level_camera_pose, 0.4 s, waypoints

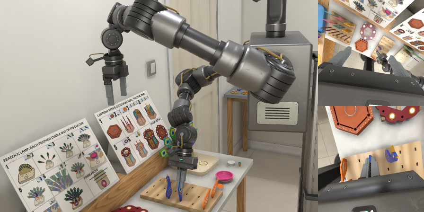R 41 732 1268, -18 94 -30, -87 -1 50, 4. L -169 326 1201, 0 100 0, 27 0 96, 110. Base. Camera 1571, -2 29 96, 100 6 0
R510683567482594470413499550004 L458582550500600500527500596110 B500500500

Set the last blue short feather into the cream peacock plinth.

R510671573488597478414501551000
